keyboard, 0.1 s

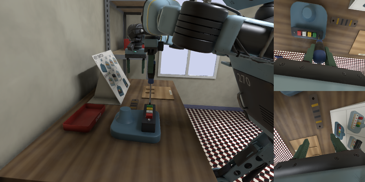R -2 181 905, 1 100 0, -100 1 10, 66. L 63 129 687, 1 100 0, 19 0 98, 29. Base. Camera 364, 1 31 95, 100 -2 0

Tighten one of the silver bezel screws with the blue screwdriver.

L> x29
